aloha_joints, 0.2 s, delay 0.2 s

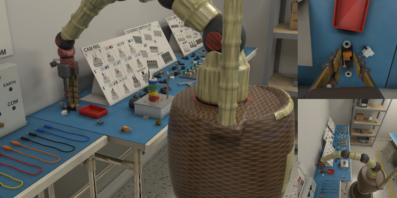R joints 14 54 21 54 0 50 164, 767 -188 45, 0 1 -100, -2 100 1, 31. Torso joints 281. Base. Camera -191 1031 615, 39 -85 -35, -91 -41 -2
[0.253, 0.950, 0.363, 0.947, 0.008, 0.878, 2.863, 0.24, 0.281, 0.000, 0.000, 0.000]

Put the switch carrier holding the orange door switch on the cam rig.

[0.246, 0.940, 0.318, 0.916, 0.001, 0.973, 2.615, 0.24, 0.281, 0.000, 0.000, 0.000]
